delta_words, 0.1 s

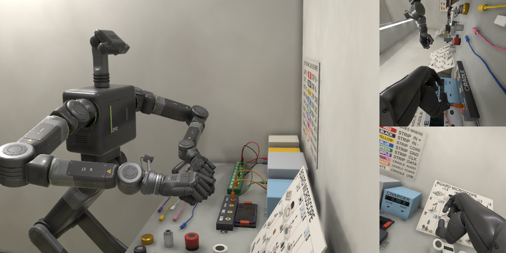R 26 404 909, 63 75 20, 77 -57 -28, 9, tips 18 30 106, 18 64 108, 7 44 74, -10 41 66, -21 39 60. L 71 495 1251, 72 59 -37, 22 32 92, 9, tips 17 -30 106, 18 -64 108, 6 -43 74, -10 -40 66, -21 -39 60. Base. Camera 1339, -1 21 98, 100 5 0

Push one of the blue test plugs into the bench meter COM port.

R right 0 close 1t500500500i500500500m500500500r500500500l500500500 L left 15 up 1 near 12 tipnear 3 ccw 6 tipleft 7 close 1t499500500i500501500m500500500r500500500l499500499
